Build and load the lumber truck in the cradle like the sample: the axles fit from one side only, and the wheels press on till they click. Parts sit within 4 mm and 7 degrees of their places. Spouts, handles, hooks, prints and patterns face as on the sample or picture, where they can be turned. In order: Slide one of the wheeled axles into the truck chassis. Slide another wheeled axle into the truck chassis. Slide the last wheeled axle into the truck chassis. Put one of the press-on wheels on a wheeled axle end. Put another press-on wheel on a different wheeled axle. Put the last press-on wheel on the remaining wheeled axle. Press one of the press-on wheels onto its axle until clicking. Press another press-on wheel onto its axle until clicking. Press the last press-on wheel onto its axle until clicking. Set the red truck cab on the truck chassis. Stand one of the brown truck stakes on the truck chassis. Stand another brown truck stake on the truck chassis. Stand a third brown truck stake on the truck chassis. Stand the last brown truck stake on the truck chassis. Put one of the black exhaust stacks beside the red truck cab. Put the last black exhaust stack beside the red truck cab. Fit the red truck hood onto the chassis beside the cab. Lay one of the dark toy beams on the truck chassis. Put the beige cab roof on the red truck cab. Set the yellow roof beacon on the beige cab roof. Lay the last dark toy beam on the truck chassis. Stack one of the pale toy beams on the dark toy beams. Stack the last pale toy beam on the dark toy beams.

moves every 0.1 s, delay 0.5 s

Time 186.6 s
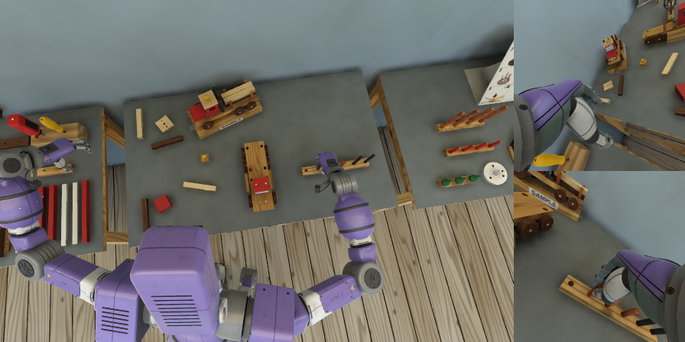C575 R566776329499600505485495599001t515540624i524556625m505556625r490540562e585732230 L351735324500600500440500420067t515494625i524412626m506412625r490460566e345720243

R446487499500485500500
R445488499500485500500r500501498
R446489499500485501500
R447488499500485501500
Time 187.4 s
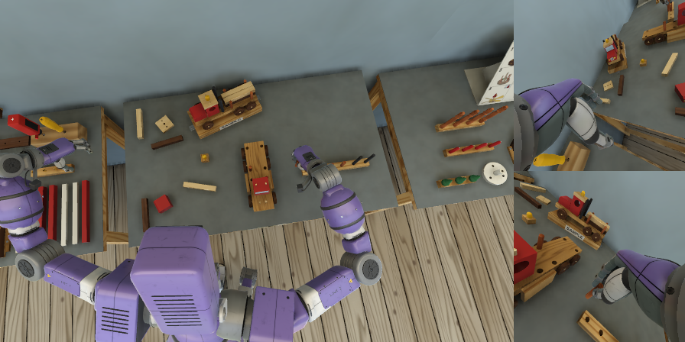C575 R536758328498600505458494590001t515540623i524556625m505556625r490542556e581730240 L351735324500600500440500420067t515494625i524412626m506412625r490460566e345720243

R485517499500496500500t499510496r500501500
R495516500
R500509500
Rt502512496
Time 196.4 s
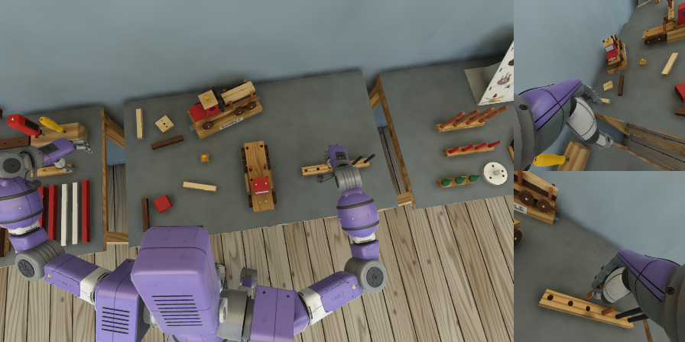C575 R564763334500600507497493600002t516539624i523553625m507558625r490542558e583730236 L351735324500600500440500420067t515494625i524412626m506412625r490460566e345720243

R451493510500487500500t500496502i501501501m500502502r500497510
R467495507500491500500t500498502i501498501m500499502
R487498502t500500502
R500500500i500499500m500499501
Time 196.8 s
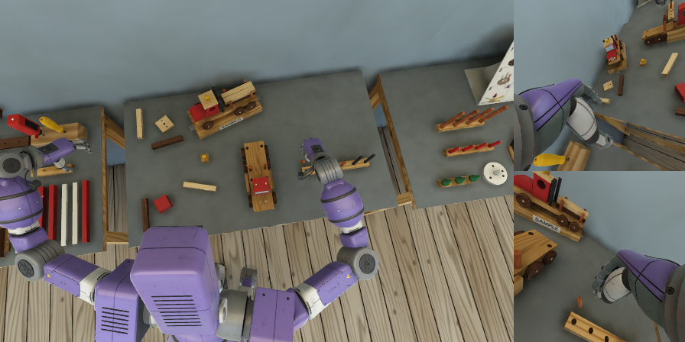C575 R545760338499600507480493598000t515543622i523552624m506552623r490543556e577731246 L351735324500600500440500420067t515494625i524412626m506412625r490460566e345720243

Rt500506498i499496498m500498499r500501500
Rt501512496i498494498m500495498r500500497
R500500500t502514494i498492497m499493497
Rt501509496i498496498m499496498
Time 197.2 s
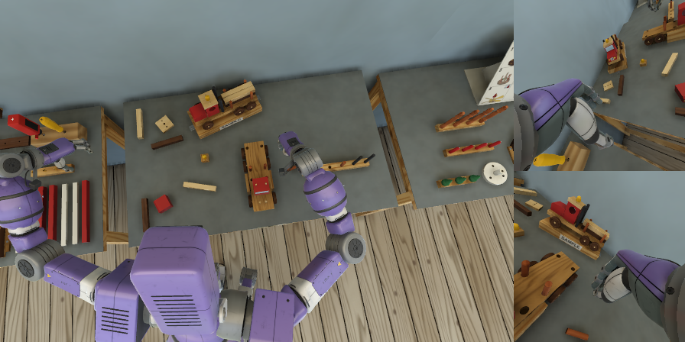C575 R528758341498600506465494593000t515541624i524552626m506553625r490540565e572732253 L351735324500600500440500420067t515494625i524412626m506412625r490460566e345720243

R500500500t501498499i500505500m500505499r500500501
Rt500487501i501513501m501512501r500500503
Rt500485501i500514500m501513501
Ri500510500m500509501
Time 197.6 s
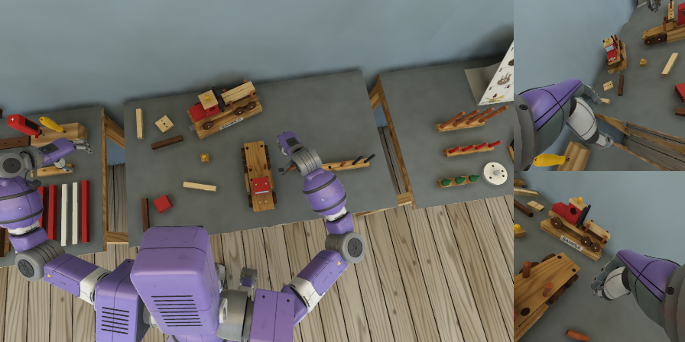C575 R528758341497600506465494594000t515544624i524550625m506551625r490540563e572732253 L351735324500600500440500420067t515494625i524412626m506412625r490460566e345720243

hold
Ri500501500
hold
hold
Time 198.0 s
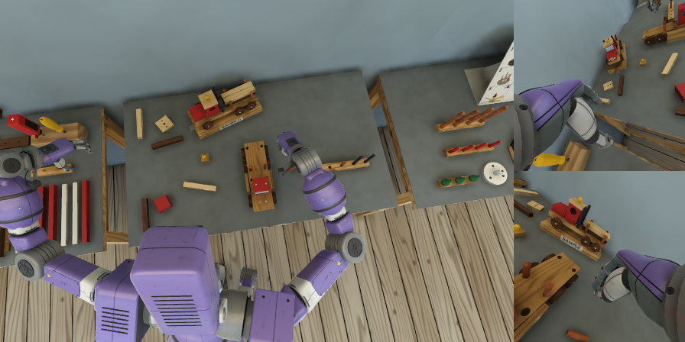C575 R528758341497600506465493594007t515537624i524558626m506559625r490540565e572732253 L351735324500600500440500420067t515494625i524412626m506412625r490460566e345720243

hold
hold
Ri500501500
Rt500494501i499508502m500495497
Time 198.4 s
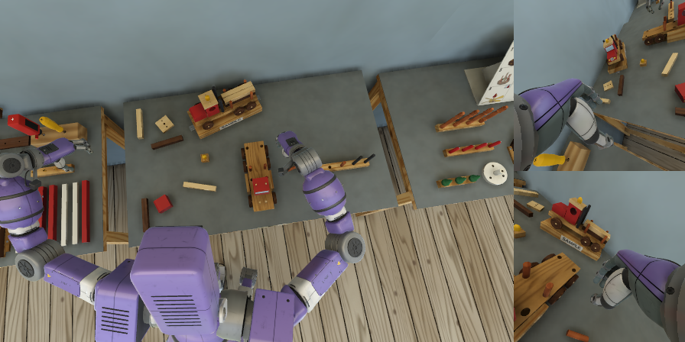C575 R528758341497600506465493594022t515529624i524565625m506565625r490540566e572732253 L351735324500600500440500420067t515494625i524412626m506412625r490460566e345720243

Rt500481502i497522502m499482482
Rt500468501i495532500m499478464
Rt500467498i493530497m500486459
Rt500478496i494518496m501497474
Rm501499488
Rt500496499m500500495
Rm500500495
Rm500501497
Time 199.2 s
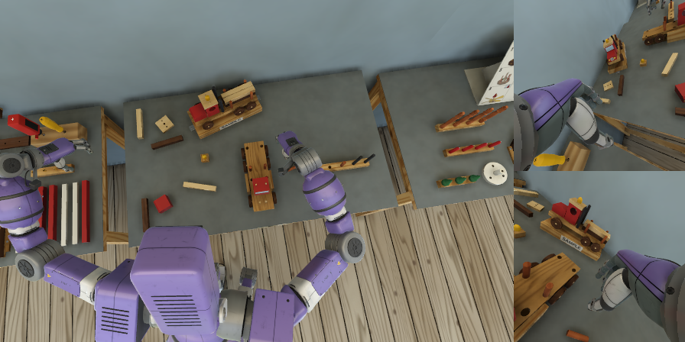C575 R528758341497600506465493594058t515498626i519598626m505543589r490540566e572732253 L351735324500600500440500420067t515494625i524412626m506412625r490460566e345720243

hold
R501503498500500498500t500508501i500496501
R504514494501499494500t500514501i500491501
R507526489502497490500t500515500i500488501
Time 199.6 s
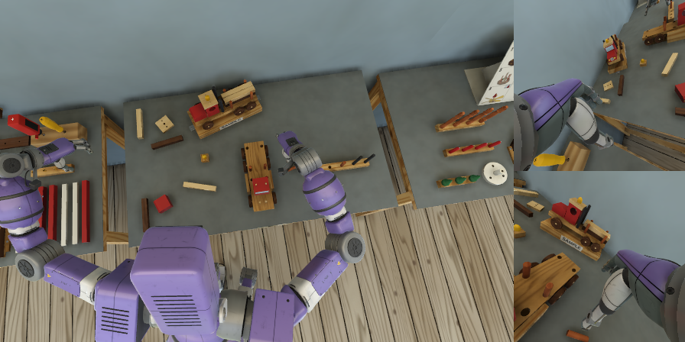C575 R528758341497600506465493594072t515488623i515605624m506543576r490540566e572732253 L351735324500600500440500420067t515494625i524412626m506412625r490460566e345720243

R510536485504496486500t500512495i500487495
R511540482504496483500t500511488i499487489
R510540482504497483500t501511484i501487483
R510535484504497485500t501509487i501489487
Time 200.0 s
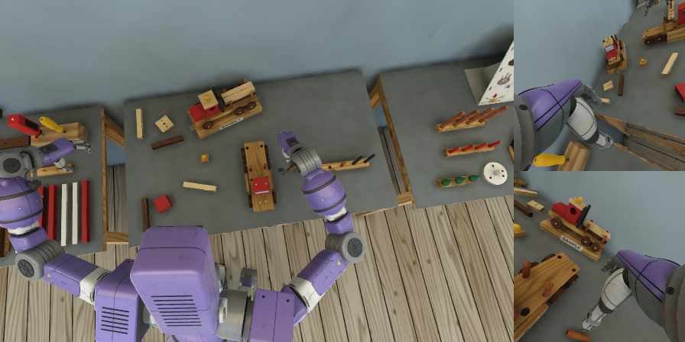C575 R529760340501600507465494593061t515496624i515600625m506543574r490540566e572732252 L351735324500600500440500420067t515494625i524412626m506412625r490460566e345720243

R508529488503497488500t501511493i501490494
R505518492501498493500t501510498i501490499
R502509496500499496500t501511500i501495500
R501503499500500499500t501507500i501495500
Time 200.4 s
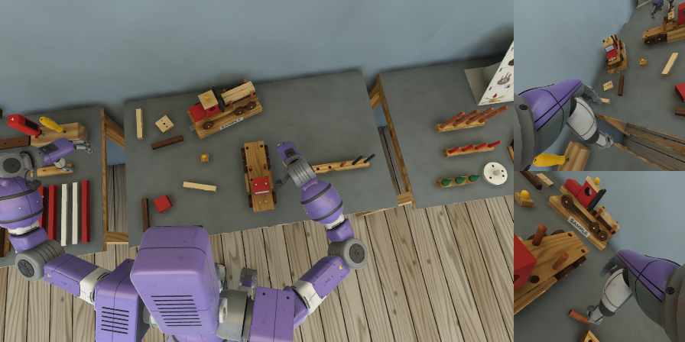C575 R533773334520597512459497591038t515511616i515583617m506543574r490540566e575737244 L351735324500600500440500420067t515494625i524412626m506412625r490460566e345720243

Rt499496499i500498499
R500500500t499494500i500499500
Rt500499500i500498500
hold
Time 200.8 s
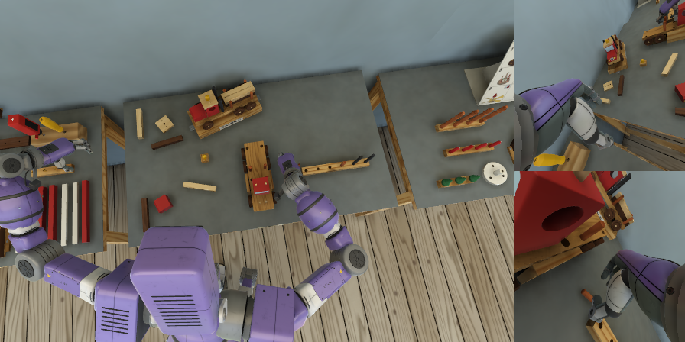C575 R537784330533593516456500590018t517523607i517569608m506543574r490540566e576740241 L351735324500600500440500420067t515494625i524412626m506412625r490460566e345720243

Rt501505500
Rt500502499i500498499
Rt500500499i500499500
Rt500500499i500499500
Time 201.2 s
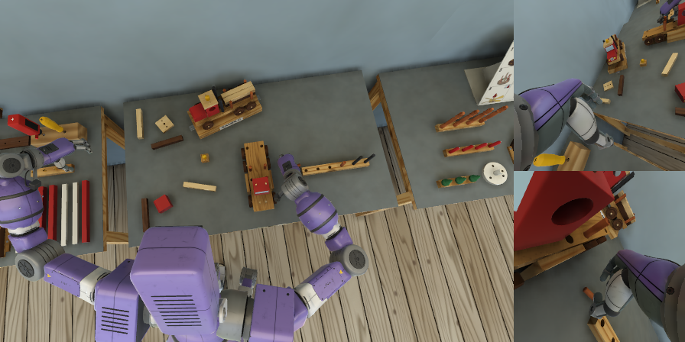C575 R537784330533593516456500590018t516523607i517567608m506543574r490540566e576740241 L351735324500600500440500420067t515494625i524412626m506412625r490460566e345720243

R501502501t500503499i500496499m500500498r500501499
R503509502t500507498i501493497m500500497r500500497
R506516503t500501501i500501500m500500501r500500501
R507519503
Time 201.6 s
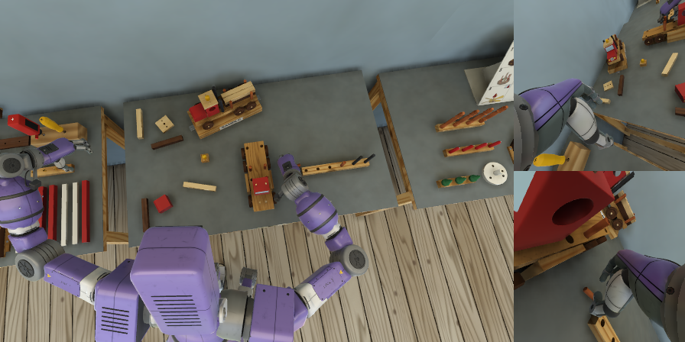C575 R537784330533593516456500590013t517527606i517565608m506543574r490540566e576740241 L351735324500600500440500420067t515494625i524412626m506412625r490460566e345720243

R507518503r500500502
R505515503
R504511502e500501500
R502507501e500499500
hold
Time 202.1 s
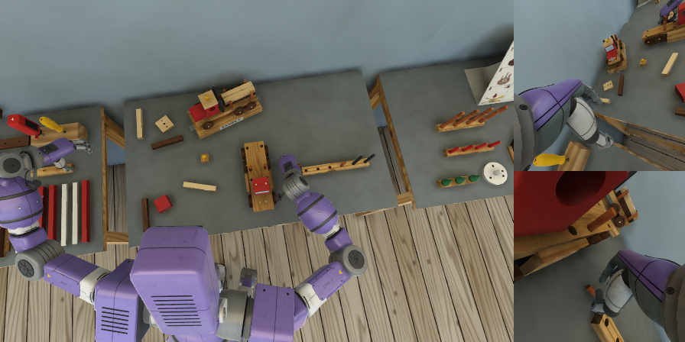C575 R539790331533593516456500590009t517530606i518564607m506543574r490540566e576742240 L351735324500600500440500420067t515494625i524412626m506412625r490460566e345720243

R500500500
hold
hold
hold
